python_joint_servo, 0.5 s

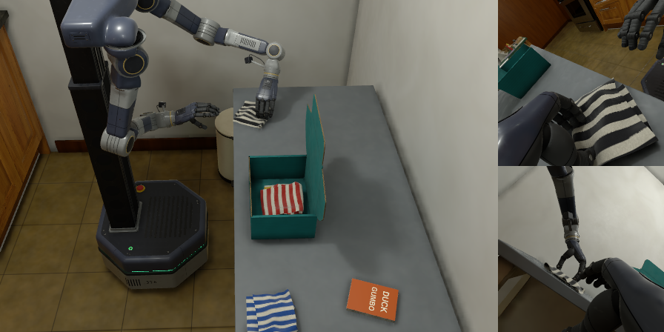R joints -27 -15 -46 70 -114 -80 121, 301 27 798, 85 4 -53, 53 3 85, 83, tips 15 -2 125, 21 96 126, 4 95 126, -13 96 122, -28 97 106. L joints 14 51 -58 49 81 -82 -90, 509 36 818, -1 -4 -100, 34 94 -4, 42, tips 14 -18 124, 21 -75 125, 4 -75 125, -13 -76 122, -27 -78 109. Torso joints 611. Base. Camera 399 -1558 2044, 3 72 -69, 100 -4 0
right.servo_j([-0.473, -0.257, -0.804, 1.221, -1.988, -1.395, 2.120])
right.gripper.move(0.083)
right.move_thumb(0.015, -0.002, 0.125)
right.move_index(0.021, 0.096, 0.126)
right.move_middle(0.004, 0.095, 0.126)
right.move_ring(-0.013, 0.096, 0.122)
right.move_little(-0.028, 0.097, 0.106)
left.servo_j([0.253, 0.898, -1.005, 0.849, 1.411, -1.436, -1.567])
left.gripper.move(0.042)
left.move_thumb(0.014, -0.018, 0.124)
left.move_index(0.021, -0.075, 0.125)
left.move_middle(0.004, -0.075, 0.125)
left.move_ring(-0.013, -0.076, 0.122)
left.move_little(-0.027, -0.078, 0.109)
torso.move(0.611)
base.move(0.000, 0.000, 0.000)

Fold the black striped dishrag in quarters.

right.gripper.move(0.082)
right.move_thumb(0.015, -0.001, 0.125)
right.move_ring(-0.013, 0.095, 0.122)
right.move_little(-0.027, 0.096, 0.107)
left.servo_j([0.407, 0.758, -1.022, 1.098, 1.272, -1.319, -1.274])
left.gripper.move(0.044)
left.move_thumb(0.016, -0.016, 0.125)
left.move_little(-0.027, -0.079, 0.109)
